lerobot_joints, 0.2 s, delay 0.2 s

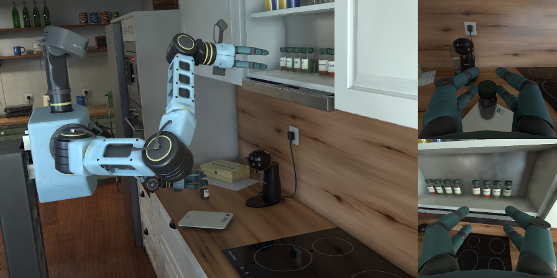R joints 86 48 -38 112 -133 78 -50, 578 -208 1605, 97 15 -17, 15 -99 0, 59, tips 19 -38 131, 19 38 131, -19 37 131, -19 -37 131. L joints 41 64 -90 69 -89 -45 -94, 589 469 1062, 100 -4 -6, -4 -100 0, 26, tips 19 21 131, 19 -21 131, -19 -22 131, -19 23 131. Torso joints 925. Camera 73 -1415 1687, 28 93 -22, 95 -30 -6
{"right_j1.pos": 85.7, "right_j2.pos": 48.3, "right_j3.pos": -38.3, "right_j4.pos": 112.3, "right_j5.pos": -133.4, "right_j6.pos": 78.4, "right_j7.pos": -50.3, "right_grip.pos": 53, "right_thumb_x.pos": 18.6, "right_thumb_y.pos": -37.6, "right_thumb_z.pos": 131.0, "right_index_x.pos": 18.6, "right_index_y.pos": 37.6, "right_index_z.pos": 131.1, "right_middle_x.pos": -18.6, "right_middle_y.pos": 37.4, "right_middle_z.pos": 130.7, "right_ring_x.pos": -18.6, "right_ring_y.pos": -37.4, "right_ring_z.pos": 130.7, "left_j1.pos": 41.3, "left_j2.pos": 64.4, "left_j3.pos": -89.9, "left_j4.pos": 68.7, "left_j5.pos": -88.6, "left_j6.pos": -45.4, "left_j7.pos": -94.2, "left_grip.pos": 23, "left_thumb_x.pos": 18.6, "left_thumb_y.pos": 21.2, "left_thumb_z.pos": 131.2, "left_index_x.pos": 18.6, "left_index_y.pos": -20.7, "left_index_z.pos": 130.9, "left_middle_x.pos": -18.6, "left_middle_y.pos": -22.5, "left_middle_z.pos": 131.4, "left_ring_x.pos": -18.6, "left_ring_y.pos": 22.6, "left_ring_z.pos": 131.5, "t1.pos": 924.7}

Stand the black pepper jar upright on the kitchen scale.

{"right_j1.pos": 85.6, "right_j2.pos": 48.3, "right_j3.pos": -38.3, "right_j4.pos": 112.3, "right_j5.pos": -133.4, "right_j6.pos": 78.3, "right_j7.pos": -50.3, "right_grip.pos": 54, "right_thumb_x.pos": 18.6, "right_thumb_y.pos": -38.2, "right_thumb_z.pos": 131.0, "right_index_x.pos": 18.6, "right_index_y.pos": 38.4, "right_index_z.pos": 131.0, "right_middle_x.pos": -18.6, "right_middle_y.pos": 36.9, "right_middle_z.pos": 130.8, "right_ring_x.pos": -18.6, "right_ring_y.pos": -36.8, "right_ring_z.pos": 130.8, "left_j1.pos": 33.1, "left_j2.pos": 49.1, "left_j3.pos": -87.0, "left_j4.pos": 51.1, "left_j5.pos": -77.0, "left_j6.pos": -52.5, "left_j7.pos": -100.1, "left_grip.pos": 23, "left_thumb_x.pos": 18.6, "left_thumb_y.pos": 20.7, "left_thumb_z.pos": 130.7, "left_index_x.pos": 18.6, "left_index_y.pos": -21.4, "left_index_z.pos": 130.5, "left_middle_x.pos": -18.6, "left_middle_y.pos": 0.5, "left_middle_z.pos": 122.4, "left_ring_x.pos": -18.6, "left_ring_y.pos": -1.4, "left_ring_z.pos": 122.5, "t1.pos": 924.7}
